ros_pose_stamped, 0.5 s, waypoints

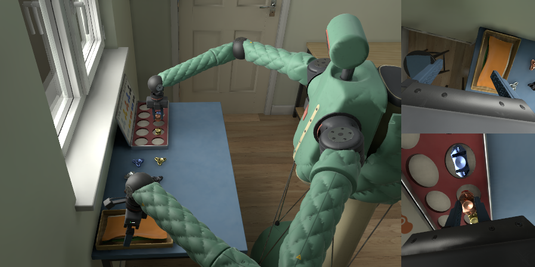R 857 -364 59, 1 0 -100, -98 -21 -1, 30. L 748 475 212, 26 5 -97, 20 -98 0, 110. Base. Camera 427 1175 1217, 10 -77 -63, -99 -14 2
right_pose: {position: {x: 0.8574, y: -0.3637, z: 0.0593}, orientation: {x: -0.777, y: 0.630, z: -0.001, w: 0.003}}
right_gripper: {position: 0.0295}
left_pose: {position: {x: 0.7483, y: 0.4750, z: 0.2124}, orientation: {x: -0.986, y: -0.098, z: -0.132, w: 0.012}}
left_gripper: {position: 0.1100}
base: {forward: 0.0000, left: 0.0000, turn_left: 0.000}

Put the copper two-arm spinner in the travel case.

right_pose: {position: {x: 0.8574, y: -0.3641, z: 0.0558}, orientation: {x: -0.776, y: 0.630, z: 0.000, w: 0.001}}
right_gripper: {position: 0.0199}
left_pose: {position: {x: 0.7482, y: 0.4749, z: 0.2126}, orientation: {x: -0.986, y: -0.098, z: -0.132, w: 0.012}}
